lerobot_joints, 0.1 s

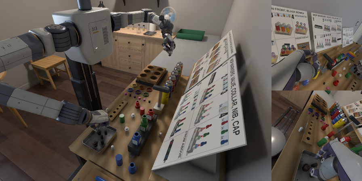R joints 79 92 -113 119 116 -39 -73, 331 -330 55, 1 2 -100, 26 97 3, 13, tips 15 27 125, 15 68 126, 6 43 74, -10 39 64, -22 38 58. L joints 91 76 -95 121 121 -33 23, 455 153 285, -26 -72 -64, -94 34 0, 0, tips 33 -78 95, 28 -110 121, 5 -40 64, -9 -38 59, -22 -37 55. Torso joints 779. Base. Camera 684 -635 601, -37 71 -60, 89 46 -1
{"right_j1.pos": 78.8, "right_j2.pos": 92.4, "right_j3.pos": -113.1, "right_j4.pos": 118.9, "right_j5.pos": 115.6, "right_j6.pos": -38.8, "right_j7.pos": -73.5, "right_grip.pos": 14, "right_thumb_x.pos": 15.1, "right_thumb_y.pos": 26.9, "right_thumb_z.pos": 124.5, "right_index_x.pos": 15.1, "right_index_y.pos": 67.6, "right_index_z.pos": 125.7, "right_middle_x.pos": 6.0, "right_middle_y.pos": 43.0, "right_middle_z.pos": 73.7, "right_ring_x.pos": -10.1, "right_ring_y.pos": 39.3, "right_ring_z.pos": 64.0, "right_little_x.pos": -21.5, "right_little_y.pos": 37.9, "right_little_z.pos": 57.9, "left_j1.pos": 90.6, "left_j2.pos": 76.0, "left_j3.pos": -94.8, "left_j4.pos": 120.9, "left_j5.pos": 121.3, "left_j6.pos": -33.2, "left_j7.pos": 23.5, "left_grip.pos": 0, "left_thumb_x.pos": 33.0, "left_thumb_y.pos": -78.1, "left_thumb_z.pos": 94.6, "left_index_x.pos": 28.4, "left_index_y.pos": -110.4, "left_index_z.pos": 121.4, "left_middle_x.pos": 5.3, "left_middle_y.pos": -40.5, "left_middle_z.pos": 64.2, "left_ring_x.pos": -9.5, "left_ring_y.pos": -37.8, "left_ring_z.pos": 58.7, "left_little_x.pos": -21.8, "left_little_y.pos": -37.2, "left_little_z.pos": 54.7, "t1.pos": 779.4, "forward.pos": 0.0, "left.pos": 0.0, "turn_left.pos": 0.0}

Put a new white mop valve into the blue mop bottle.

{"right_j1.pos": 78.5, "right_j2.pos": 89.8, "right_j3.pos": -111.6, "right_j4.pos": 121.7, "right_j5.pos": 103.0, "right_j6.pos": -31.5, "right_j7.pos": -49.4, "right_grip.pos": 14, "right_thumb_x.pos": 15.0, "right_thumb_y.pos": 27.0, "right_thumb_z.pos": 124.5, "right_index_x.pos": 14.9, "right_index_y.pos": 67.1, "right_index_z.pos": 125.7, "right_middle_x.pos": 5.7, "right_middle_y.pos": 43.2, "right_middle_z.pos": 74.6, "right_ring_x.pos": -10.1, "right_ring_y.pos": 40.3, "right_ring_z.pos": 66.0, "right_little_x.pos": -20.5, "right_little_y.pos": 38.8, "right_little_z.pos": 58.9, "left_j1.pos": 90.6, "left_j2.pos": 76.0, "left_j3.pos": -94.9, "left_j4.pos": 120.9, "left_j5.pos": 121.2, "left_j6.pos": -33.2, "left_j7.pos": 23.6, "left_grip.pos": 0, "left_thumb_x.pos": 33.1, "left_thumb_y.pos": -78.1, "left_thumb_z.pos": 94.6, "left_index_x.pos": 28.4, "left_index_y.pos": -110.6, "left_index_z.pos": 121.2, "left_middle_x.pos": 5.4, "left_middle_y.pos": -40.5, "left_middle_z.pos": 64.2, "left_ring_x.pos": -9.6, "left_ring_y.pos": -37.5, "left_ring_z.pos": 58.2, "left_little_x.pos": -21.9, "left_little_y.pos": -37.1, "left_little_z.pos": 54.5, "t1.pos": 779.4, "forward.pos": 0.0, "left.pos": 0.1, "turn_left.pos": 0.0}
